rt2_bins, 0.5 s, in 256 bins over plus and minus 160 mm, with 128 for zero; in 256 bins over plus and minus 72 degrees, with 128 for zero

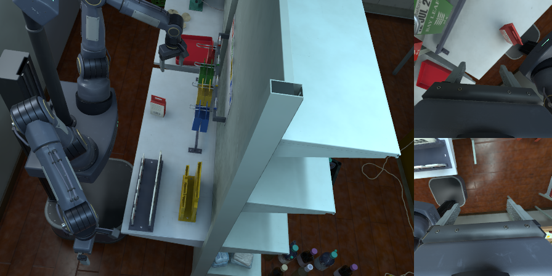R 226 -547 223, 0 0 -100, 0 -100 0, 110. L 388 260 213, 0 0 -100, -83 -55 0, 80. Base. Camera 459 -895 1436, 7 55 -83, 99 7 13

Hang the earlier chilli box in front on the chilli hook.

0 128 128 128 128 128 128 0 100 53 85 128 127 61 70 128 128 128
